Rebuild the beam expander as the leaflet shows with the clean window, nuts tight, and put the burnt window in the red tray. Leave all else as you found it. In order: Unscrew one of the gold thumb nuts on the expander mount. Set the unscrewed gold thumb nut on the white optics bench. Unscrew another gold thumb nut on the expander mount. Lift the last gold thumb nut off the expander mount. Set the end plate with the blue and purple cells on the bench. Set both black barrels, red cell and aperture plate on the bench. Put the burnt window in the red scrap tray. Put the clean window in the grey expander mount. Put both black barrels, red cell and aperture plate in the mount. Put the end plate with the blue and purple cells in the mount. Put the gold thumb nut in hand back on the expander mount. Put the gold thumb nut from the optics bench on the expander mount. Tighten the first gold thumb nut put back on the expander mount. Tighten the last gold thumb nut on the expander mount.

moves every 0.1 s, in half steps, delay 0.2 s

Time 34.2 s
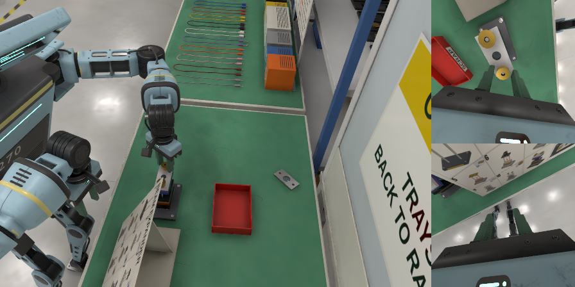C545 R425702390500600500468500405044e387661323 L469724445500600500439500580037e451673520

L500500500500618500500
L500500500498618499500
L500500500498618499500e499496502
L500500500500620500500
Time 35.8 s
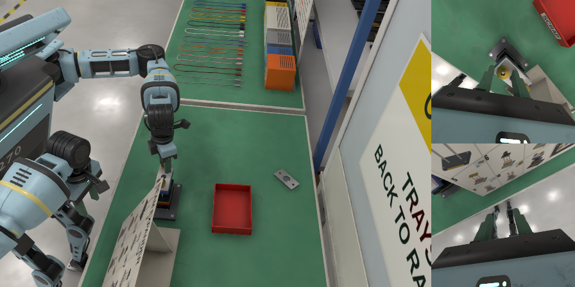C545 R425702390500600500468500405044e387661323 L469724445500600500524500403037e451672520

L500500500500618500500
L500498500498620499500
L500500500498616499500e499494502
L500500500500594500500
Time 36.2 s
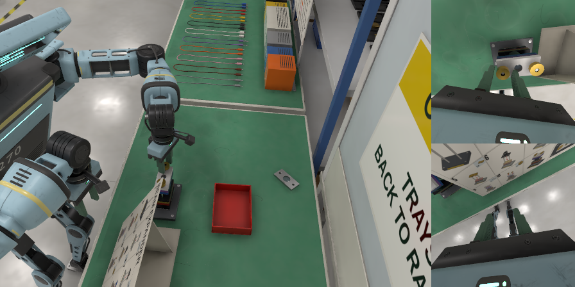C545 R425702390500600500468500405044e387661323 L469724445500600499440500420037e451672520

L500500500500564500484
L500502500500512500500
L500500500500462500500
L500500500500420500500
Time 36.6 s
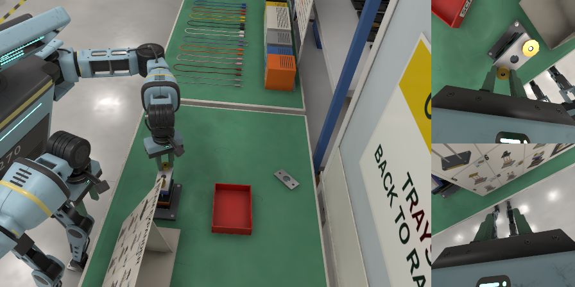C545 R425702390500600500468500405044e387661323 L469724445500600500411499454027e451672520

L500500500500394500500
L500500500502382501500
L500500500502380501500e501496498
L500500500500380500500
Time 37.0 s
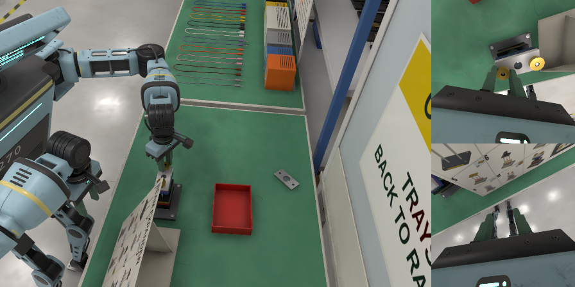C545 R425702390500600500468500405044e387661323 L469724445500600500463500407027e451672520

L500500500500382500500
L500500500500382500500
L500500500500380500500
L500500500500380500500e500496500
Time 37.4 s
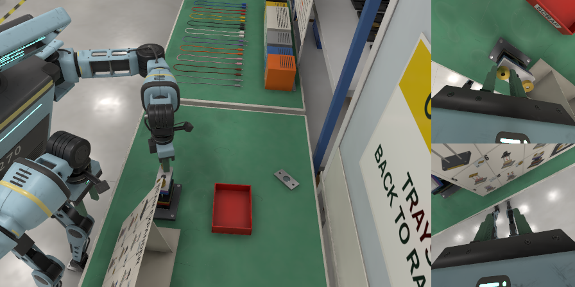C545 R425702390500600500468500405044e387661323 L469724445501600500548500413027e451672520

L500500500502382501500
L500500500502382501500
L500500500500380500500
L500500500500380500500
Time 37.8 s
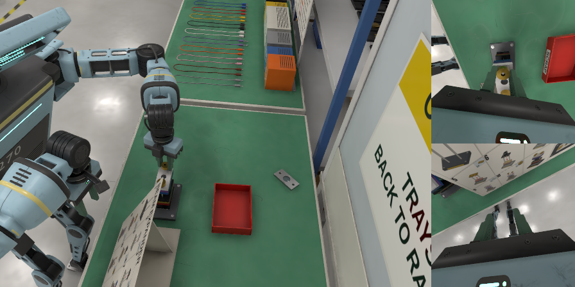C545 R424702390500600500468500405044e387661323 L469724445500600501598500482026e451672520

L500500500500380500500e500496500
L500500500500382500500
L500500500500382500500
L500500500500380500500
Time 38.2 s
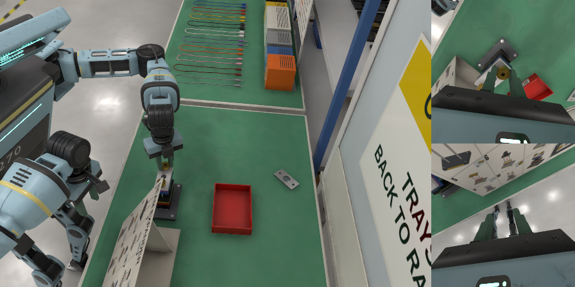C545 R424702390500600500468500405044e387661323 L469724445500600500576500565026e451672520

L500500500500380500500
L500500500500380500500
L500500500502380501500e500494500
L500500500502380501500
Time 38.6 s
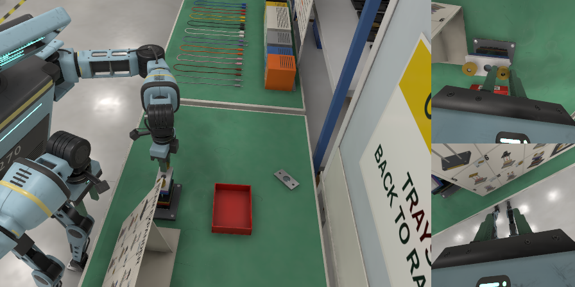C545 R425702390500600500468500405044e387661323 L469724445500600500498500600026e451673520

L500500500500382500500
L500500500500382500500
L500500500502386501500
L500500500500406500500
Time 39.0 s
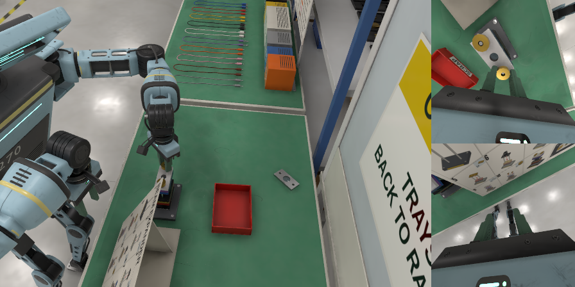C545 R425702390500600500468500405044e387661323 L469724445500600500421500561026e451672520

L500500500500432500500
L500500500499462502500
hold
L500500500500498500500
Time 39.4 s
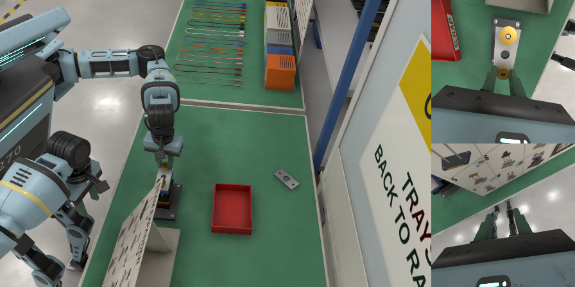C545 R425702390500600500468500405044e387661323 L469724445500600500401500513026e451673520

hold
hold
L500500500500524500511
L500500500500552500500e500492500
L500500500500580500500
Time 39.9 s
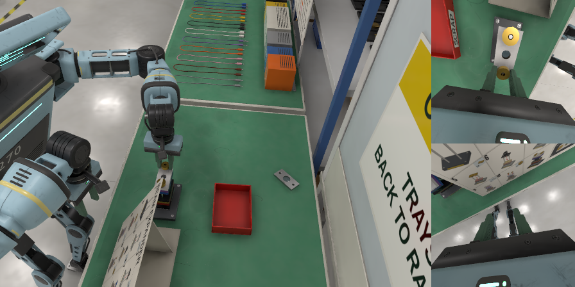C545 R425702390500600500468500405044e387661323 L469724445500600500402500519029e451673520

L500500500500602500500
L500500500500612500500
L500500500500614500500
L500500500500614500500
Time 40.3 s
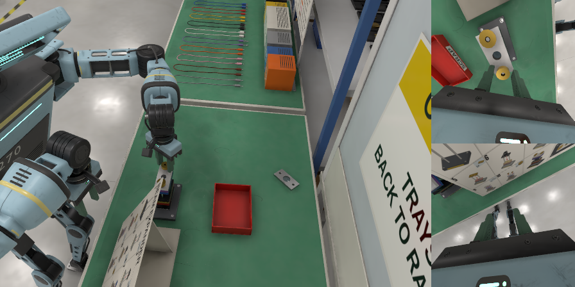C545 R425702390500600500468500405044e387661323 L469724445500600500437500578037e451672519

L500500500500614500500e500494500
L500500500498614499500
L500500500498616499500
L500500500500616500500
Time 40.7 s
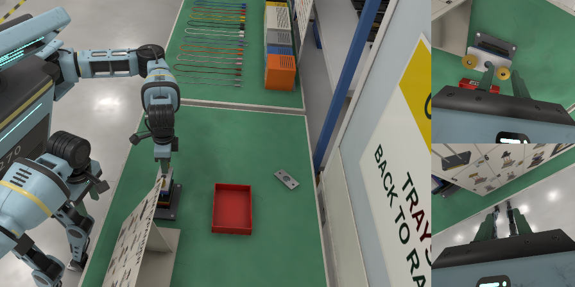C545 R425702390500600500468500405044e387661323 L469724445500600501517500599037e451672519

L500500500500614500500
L500500500500614500500
L500500500498614499500e500494504
L500500500498614499500
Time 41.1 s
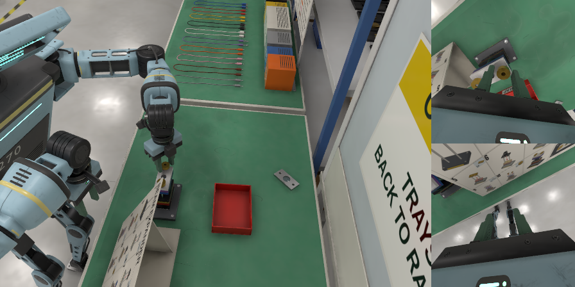C545 R425702390500600500468500405044e387661323 L469724445500600501585499552037e451672519

L500500500500614500500
L500498500500616500500
L500500500500616500500
L500500500500614500500
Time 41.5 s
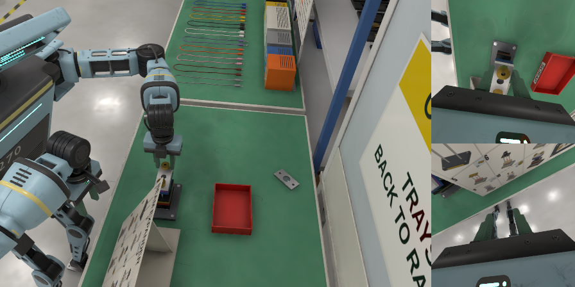C545 R425702390500600500468500405044e387661323 L469724445500600500595500470037e451672520

L500500500500614500500e500494500
L500500500500614500500
L500500500498614499500
L500500500500614500500
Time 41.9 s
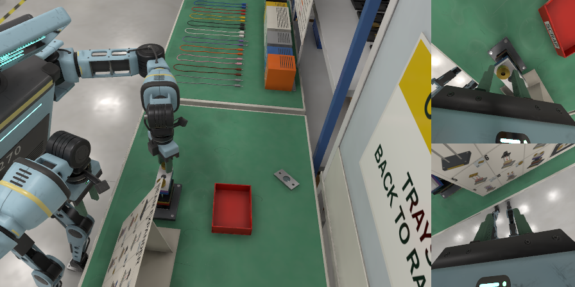C545 R425702390500600500468500405044e387661323 L469724445500600500540500408037e451671520

L502500501500610500500
L500500500500592500500
L500500500500562500484
L500500500500512500500e500494500
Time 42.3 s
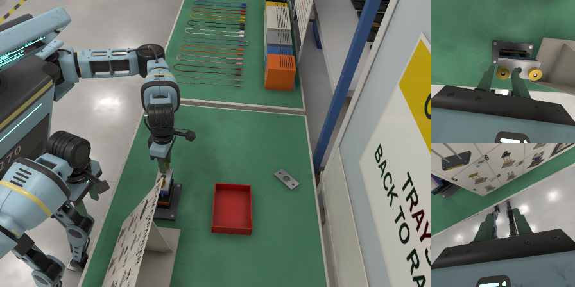C545 R425702390500600500468500405044e387661323 L469724445500600500464500407037e451672520

L500500500500462500500
L500500500500422500500
L500500500500398500500
L500500500500388500500
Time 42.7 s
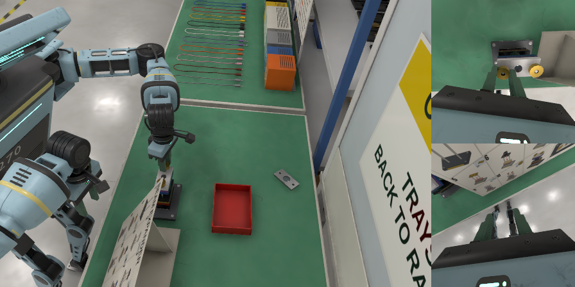C545 R425702390500600500468500405044e387661323 L469724445500600500482500402025e451672520

L500500500500384500500
L500500500500386500500e500496500
L500500500499386502500
L500500500499384502500
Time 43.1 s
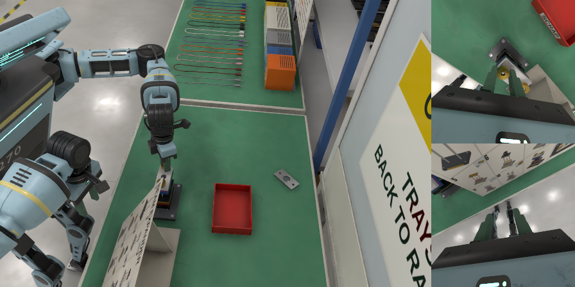C545 R425702390500600500468500405044e387661323 L469724445501600500561499421025e451672520

L500500500502386501500
L500500500502386501500
L500500500500384500500e500496500
L500500500500386500500
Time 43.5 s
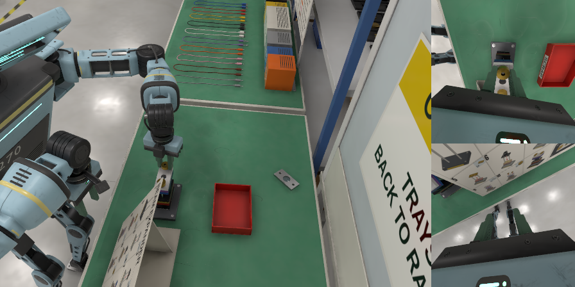C545 R425702390500600500468500405044e387661323 L469723445500600500600500494025e451672520

L500500500500386500500
L500500500500386500500
L500500500500386500500
L500500500500384500500e500496500
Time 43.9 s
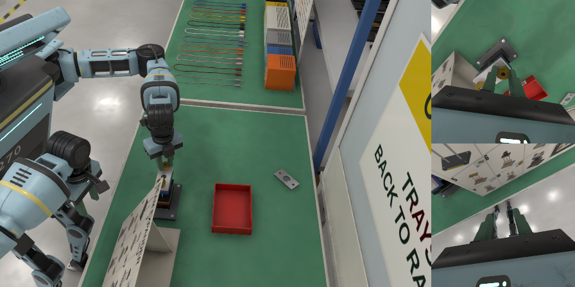C545 R425702390500600500468500405044e387661323 L469723445500600500570499571025e451672520

L500500500499384502500
L500500500499386502500
L500500500502386501500
L500500500502386501500
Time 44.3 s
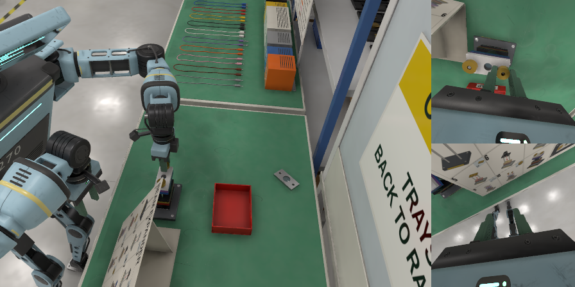C545 R425702390500600500468500405044e387661323 L469723445500600500492500600025e451672520

L498500499500386500500e500496500
L500498500500386500500
L500496500502388501500
L500494500502408501500
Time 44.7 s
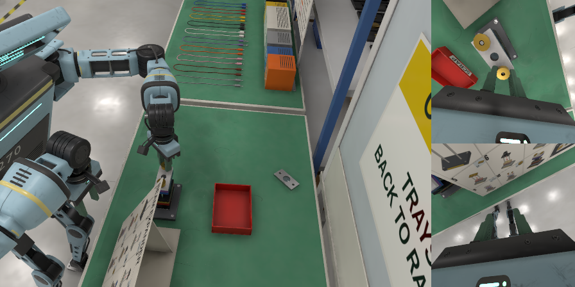C545 R425702390500600500468500405044e387661323 L469723445500600500420500560025e451672520

L500494500500434500500
L500496500500466500500
L500498500500488500500
hold
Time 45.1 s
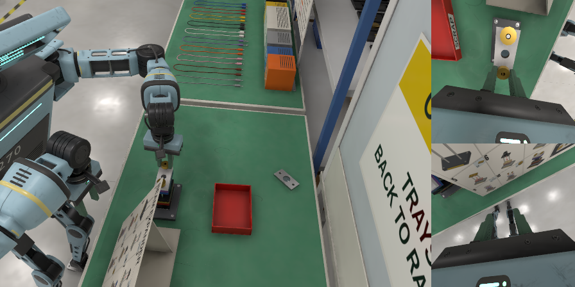C545 R425702390500600500468500405044e387661323 L469722445500600500401500513025e451672520

L500500500
R502500504 L500496500500502500500
R512504514 L500480500500512500500
R525508529 L504464505500522500500
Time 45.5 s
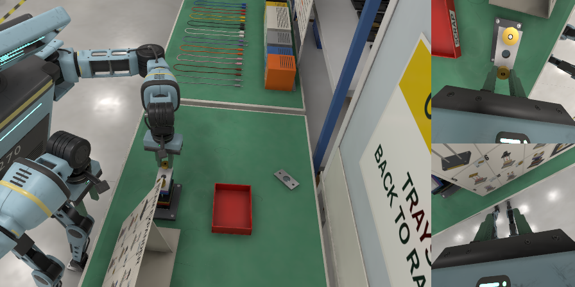C545 R425702390500600500468500405044e387661324 L469722445500600500401500513025e451672519

R541512548 L526464527500534500500
R552516564 L547474554500542500500
R558518575498500499500 L561488569500544500500
R559518576 L567496575498542499500e488494544
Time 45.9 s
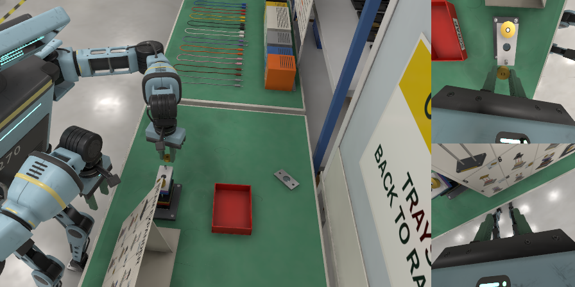C545 R432705400499600500468500405044e395662333 L474715451500600500406499535025e450669523

R560518574 L568498576498542499500e488494539
R564520569 L568498576500544500500e488498535
R568522562 L567506575501546498500e491502527
R574522556 L566514573499548497500
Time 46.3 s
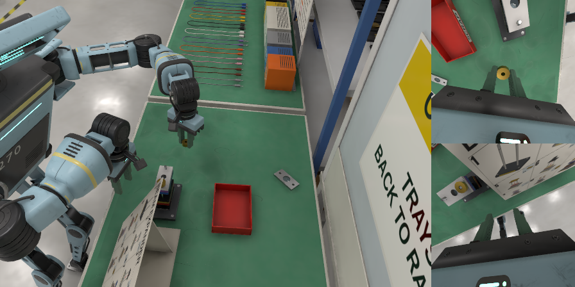C545 R445709416500600500468500405044e406663350 L488715467499600500422499563025e448668532

R580524546 L562532568499554497500
R581526533 L554554561500560500500
R566520519 L540574545500564500500
R545512511 L526588527501564498500
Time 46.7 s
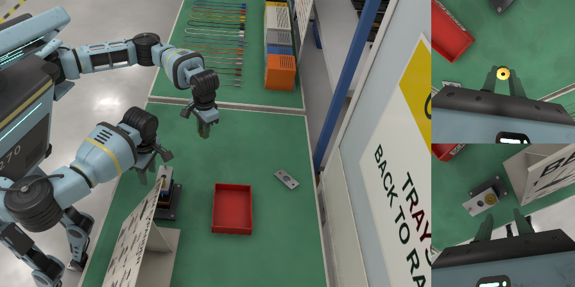C545 R462714427499600500468500405044e411665368 L501722483499600500453500588025e446671536

R523506505 L512598512501560498500
R507502500 L503600502499556497500
L498598499498554499500
L500592500500550500500
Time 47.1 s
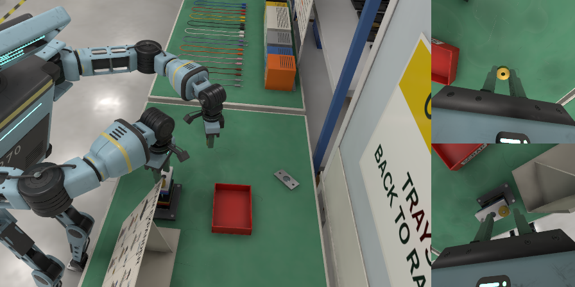C545 R468716428500600500468500405044e412666375 L505742486500600500496500600025e446680535

L500568500500536500500
L500546500498522499500
L500528500499510497500
L498520499
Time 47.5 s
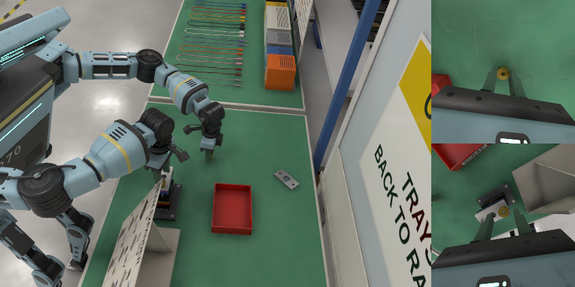C545 R468716428500600500468500405044e412666374 L505757486500600500524500597025e446686533

L498510499500500500500
L500504500
hold
hold
hold
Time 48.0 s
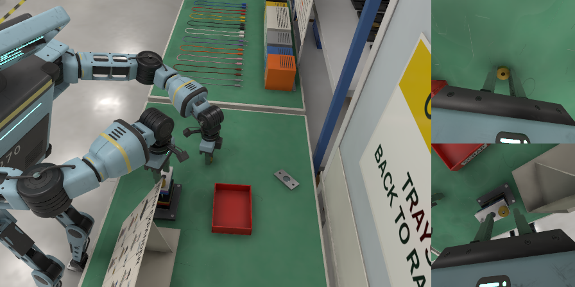C545 R468716428500600500468500405044e412666374 L505760486500600500525500597025e446687533

hold
R502500501
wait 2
R503500499
hold
R500502500500502500497
R496512502500506500500
R496524502500510500500
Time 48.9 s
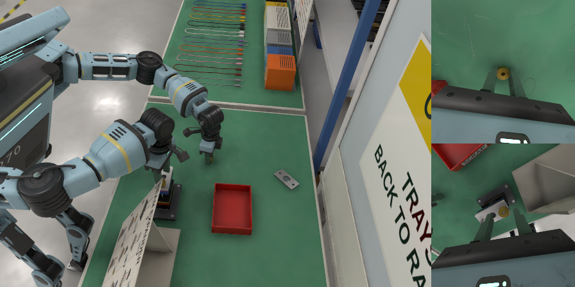C545 R468716428500600500468500405043e412666374 L505760486500600500525500597025e446687532

R496530502500510500500
R495530504500510500500
R496528502
R500524500500502500475
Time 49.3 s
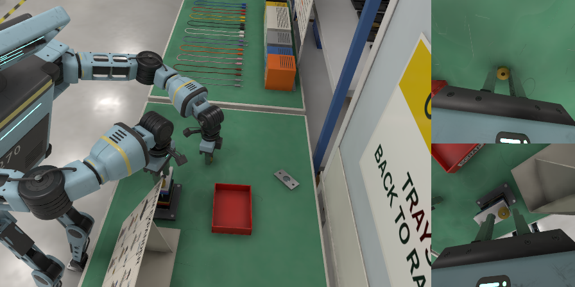C545 R467721429500600500461500408041e412669374 L505760486500600500525500597025e446687532

R501514498
hold
hold
R502500501500496500500
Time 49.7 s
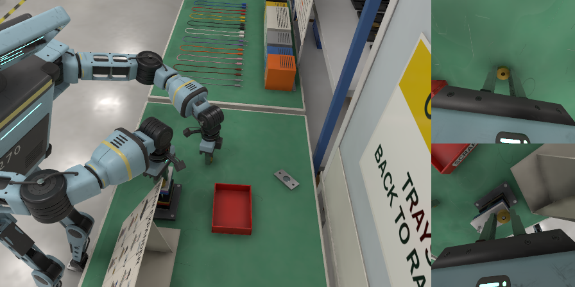C545 R466725429500600500459500409026e412671373 L505760486500600500525500597025e446687532

R502500501500476500500
R502500501500452500500
R502500501500422500500
R502500501499398502500
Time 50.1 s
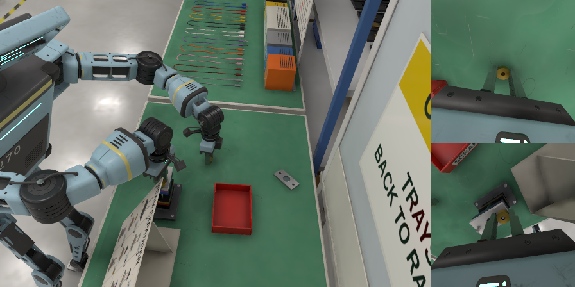C545 R466725429500600500470500405025e412671373 L505760486500600500525500597025e446687532

R502500501499388502500
R502500501500388500500
R502500501500388500500
R502500501498388499500
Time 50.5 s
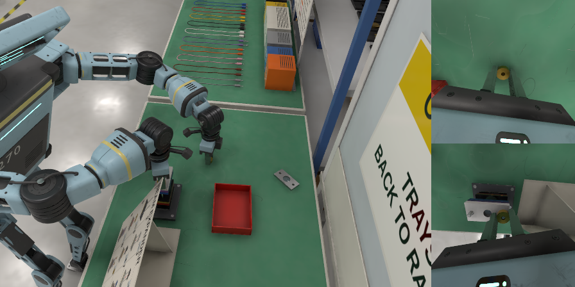C545 R466725429500600500542500409025e412671373 L505760486500600500525500597025e446687532

R502500501498388499500
R503500499499388502500
R503500499499388502500
R503500499500388500500
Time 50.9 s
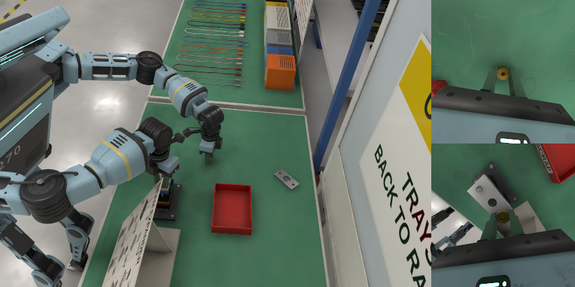C545 R466725429500600500595500470025e412670374 L505760486500600500525500597025e446687532

R503500499500388500500
R503500499500388500500
R503500499500388500500
R503500499499388502500
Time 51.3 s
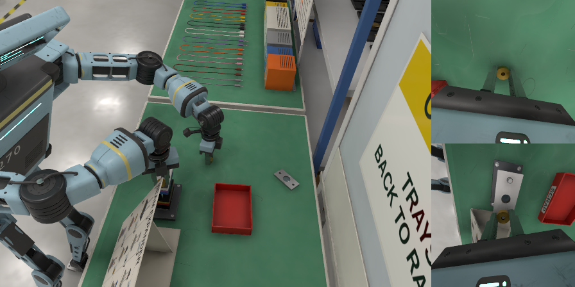C545 R466725429500600500586500550025e412670373 L505760486500600500525500597025e446687532

R504500500497388501500
R504500500498390499500
R504500500500388500500
R504500500500392500500
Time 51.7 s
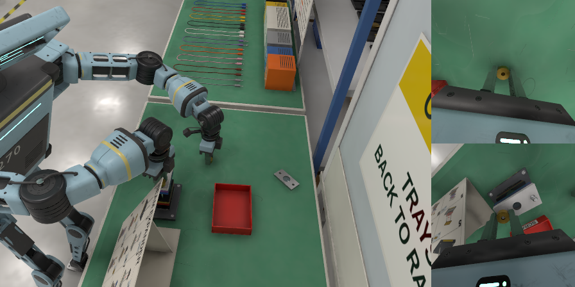C545 R466725429500600500521500598025e412670373 L505760486500600500525500597025e446687532

R504500500498412499500
R503500502498436499500
R503500502500464500500
hold
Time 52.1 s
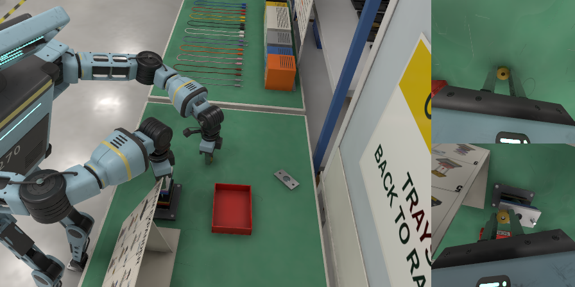C545 R466725429500600500452500588025e412670373 L505760486500600500525500597025e446687532

hold
hold
R502500501500500500500
hold
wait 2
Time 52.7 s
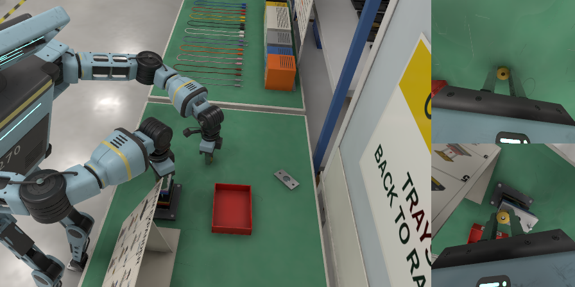C545 R466725429499600500443500582025e412670373 L505760486500600500525500597025e446687533

R502500501500500500500
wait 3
R502500501500526500512
R503500502500552500500
R503500502501580498500
R502502501501602498500
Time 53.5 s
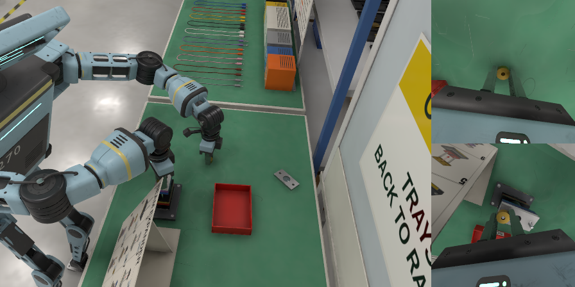C545 R466725429499600500459500591037e412670374 L505760486500600500525500597025e446687533

R501502498500612500500
R501500498500612500500
R502500501501612498500
R502500501501614498500
